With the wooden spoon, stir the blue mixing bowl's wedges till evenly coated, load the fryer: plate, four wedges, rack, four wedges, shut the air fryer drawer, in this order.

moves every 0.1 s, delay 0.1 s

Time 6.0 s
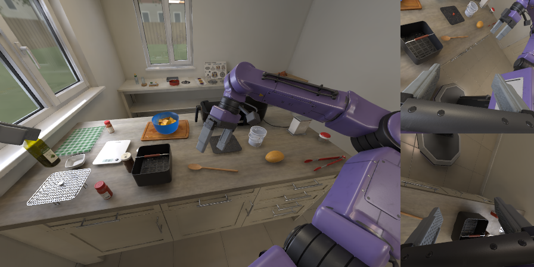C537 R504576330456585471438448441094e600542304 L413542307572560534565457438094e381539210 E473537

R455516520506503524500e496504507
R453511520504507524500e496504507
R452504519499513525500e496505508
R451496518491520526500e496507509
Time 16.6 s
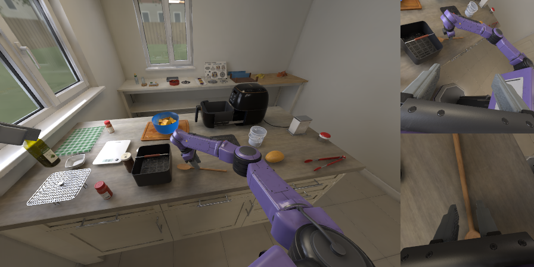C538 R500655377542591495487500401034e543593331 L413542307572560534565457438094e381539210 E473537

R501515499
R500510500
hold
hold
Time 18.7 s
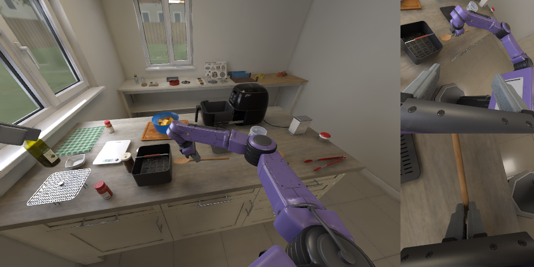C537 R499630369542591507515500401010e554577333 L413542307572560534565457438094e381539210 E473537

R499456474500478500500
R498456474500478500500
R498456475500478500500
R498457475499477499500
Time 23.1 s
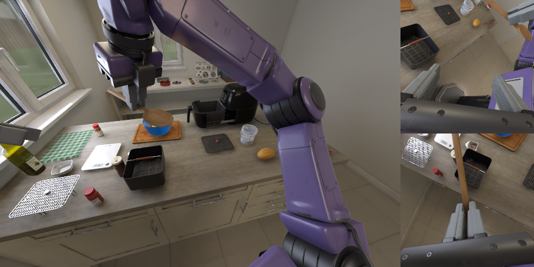C537 R462534325469591528567500575010e549529316 L413542307572560534565457438094e381539208 E473537

B500500457
B500500451
B500500446
L502499501 B500500441
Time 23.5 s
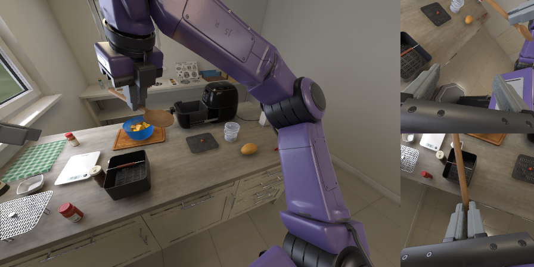C537 R463534325469591528567500575010e551529316 L413542307572560534565457438094e381539210 E473537

B500500437
R501499500 B500500433
B500500430
R501499500 B500500426
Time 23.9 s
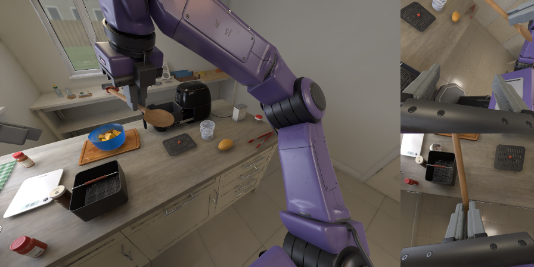C538 R463534325469591528567500575010e551529316 L413542307572560534565457438094e381539210 E473537

B500500423
L501500500 B500500420
B500500418
B500500416
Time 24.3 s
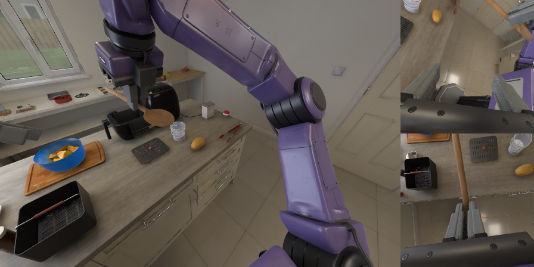C538 R463533326469591528567500575010e551529316 L413542307572560534565457438094e381539210 E473537

B500500415
B500500414
B500500413
B500500413
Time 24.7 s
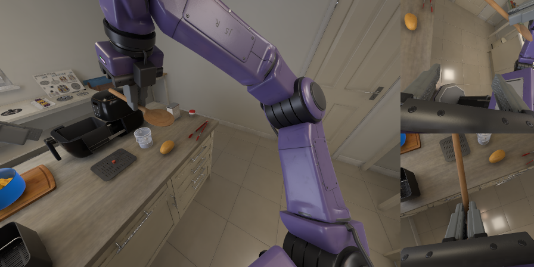C538 R463533326469591528567500575010e551529316 L413542307572560534565457438094e381539210 E473537

R501500500 B500500413
B500500414
B500500416
B500500418
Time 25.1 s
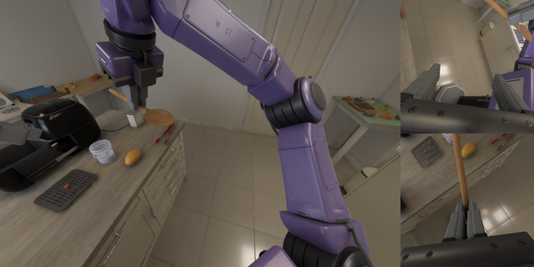C538 R463534326469591528567500575010e551529316 L413542307572560534565457438094e381539210 E473537

B500500419
B500500421
B500500425
B500500429
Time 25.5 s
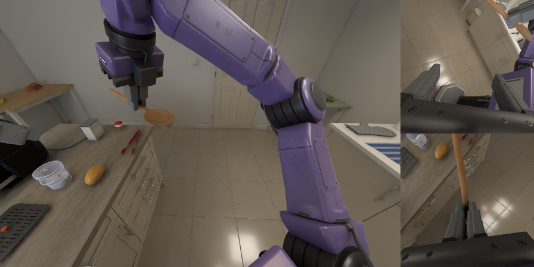C538 R463534326469591528567500575010e548529317 L413542307572560534565457438094e381539207 E473537

B500500432
B500500435
B500500440
B500500445
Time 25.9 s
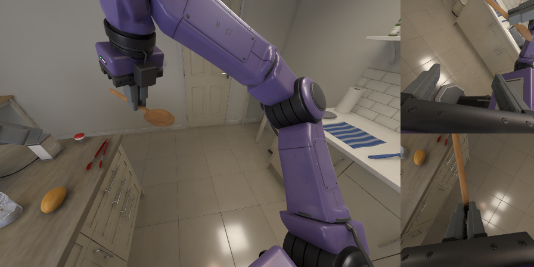C538 R463534326469591528567500575010e551529316 L413542307572560534565457438094e381539210 E473537

B500500450
R499500499 L499500499 B500500455
B500500460
B500500466
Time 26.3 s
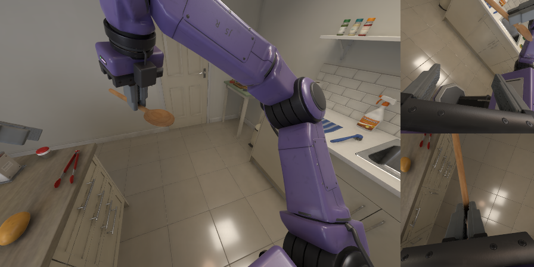C538 R463534326469591528567500575010e550529316 L413542307572560534565457438094e381539210 E473537

R499499499 B500500471
B500500477
B500500483
R499500499 L499500498 B500500490
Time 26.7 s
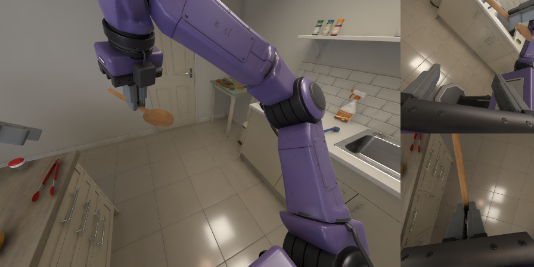C538 R463533325469591528567500575010e550529315 L413542307572560534565457438094e381539210 E473537

hold
hold
hold
hold
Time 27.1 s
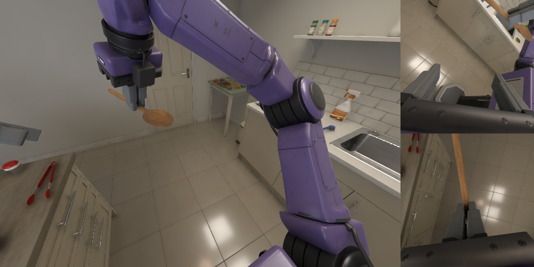C537 R462534325469591528567500575010e550529316 L413542307572560534565457438094e381539210 E473537

hold
hold
E506501
E527502
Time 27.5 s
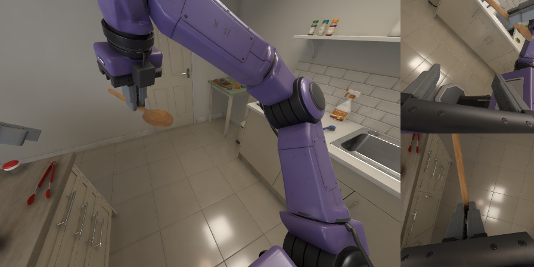C538 R463534326469591529567500574010e550529315 L413542307572560534565457437094e380539210 E473537

E558505
E592508
E620510
E635512
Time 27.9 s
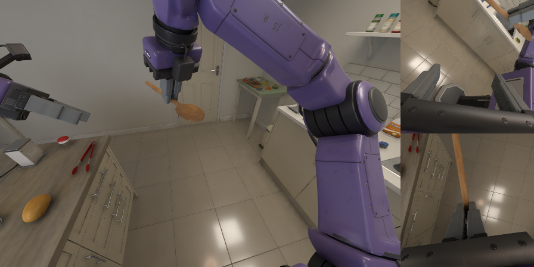C539 R496533333480591537587500549010e575528295 L443541331579560509542457420094e381539250 E492539

E635512
E621510
E593508
E557505
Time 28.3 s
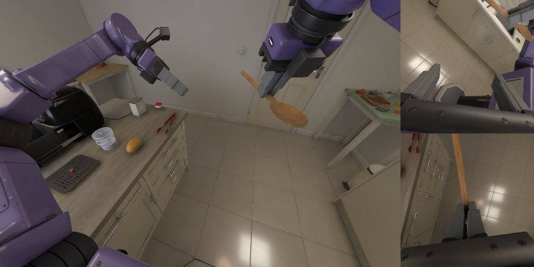C542 R552532320503591542600500494010e599527245 L507540346572560465492457410094e411538312 E525542

hold
hold
hold
hold
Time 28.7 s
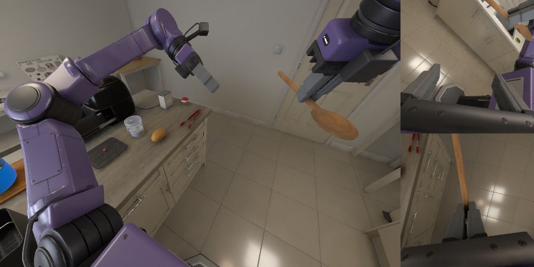C542 R558532316505591542599500488010e600527239 L514540346569560460486457411094e416538317 E528542

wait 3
B502500500
B506500500
B511500500
B515500500
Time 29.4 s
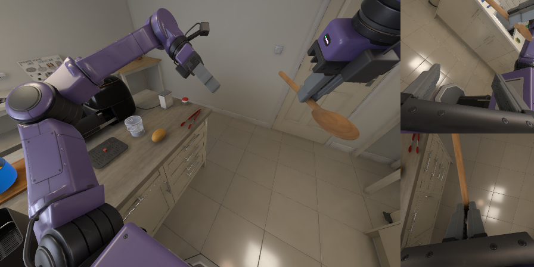C542 R558532316506591542599499488010e600527240 L514540346569560460486457411094e417538318 E528542

B520500500
B524500500
B528500499
B532500499
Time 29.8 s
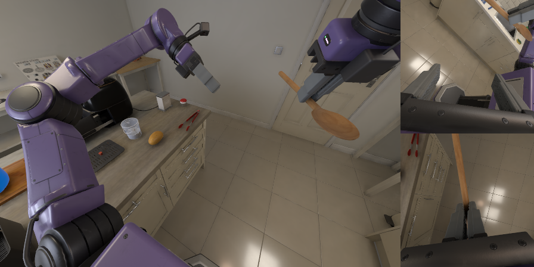C542 R558532316505591542599500488010e601527240 L514540346569560460486457411094e417538319 E528542

B537500500
B541500500
B544500500
B547500500
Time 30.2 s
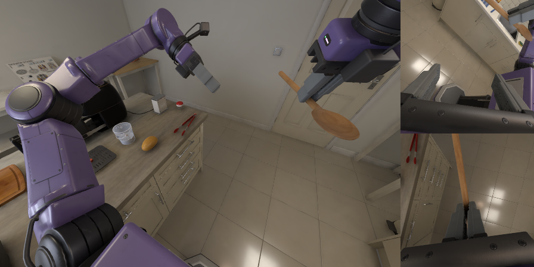C542 R558532316505591542599500488010e600527239 L514540346569560460486457411094e416538317 E528542

B551500500
B555500499
B558500499
B560500500
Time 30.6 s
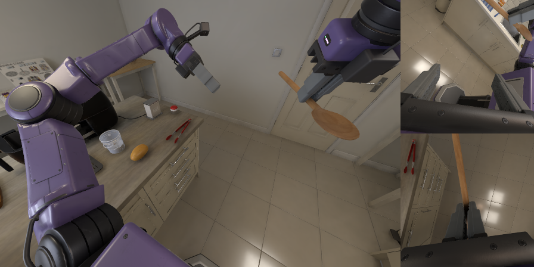C542 R558532316506591542599500488010e602527242 L514540346569560460486457411094e418538321 E528542

B562500500
B565500500
B568500499
B570500499
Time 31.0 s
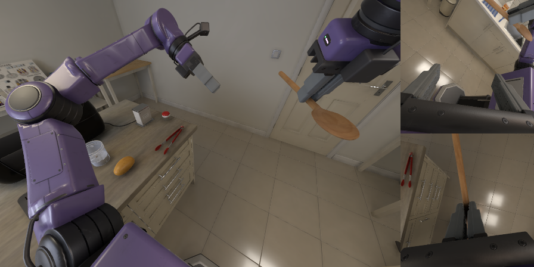C542 R558532316505591542599500488010e602527242 L514540346569560460486457411094e418538321 E528542

B571500499
B573500500
B574500500
B575500500
